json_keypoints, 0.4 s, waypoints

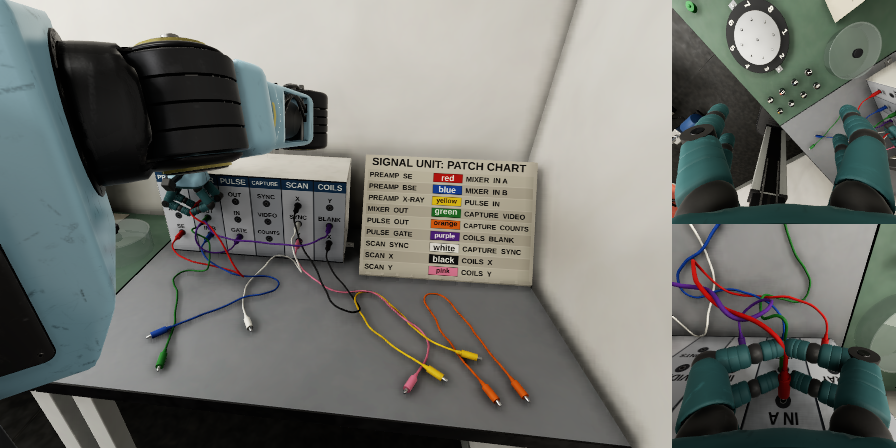R 524 -271 144, 2 -1 -100, 55 83 0, 0, tips 18 -5 107, 19 6 107, -19 11 107, -19 -11 107. L 547 106 361, 0 0 -100, 29 -96 0, 112, tips 19 66 131, 19 -66 131, -19 -66 131, -19 66 131. Base. Camera -256 -198 520, 76 -44 -48, -49 -87 3
{"right": {"points": [521.3, -269.4, 264.0, 518.2, -279.3, 144.0, 529.3, -262.7, 144.0], "thumb": [18.5, -5.3, 107.0], "index": [18.6, 6.3, 107.2], "middle": [-18.6, 11.3, 106.8], "ring": [-18.6, -11.1, 106.9]}, "left": {"points": [547.7, 106.5, 481.3, 566.6, 43.5, 361.2, 528.0, 169.4, 361.3], "thumb": [18.6, 66.1, 131.0], "index": [18.6, -66.1, 131.0], "middle": [-18.6, -66.1, 131.0], "ring": [-18.6, 66.1, 131.0]}, "base": [0.0, 0.0, 0.000]}

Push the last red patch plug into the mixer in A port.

{"right": {"points": [522.9, -270.3, 264.1, 519.7, -280.3, 144.1, 530.8, -263.7, 144.1], "thumb": [18.6, 4.8, 98.7], "index": [18.6, -8.7, 93.6], "middle": [-18.6, -3.2, 95.6], "ring": [-18.6, 3.3, 95.6]}, "left": {"points": [547.6, 106.5, 481.3, 566.5, 43.5, 361.3, 527.9, 169.4, 361.4]}}
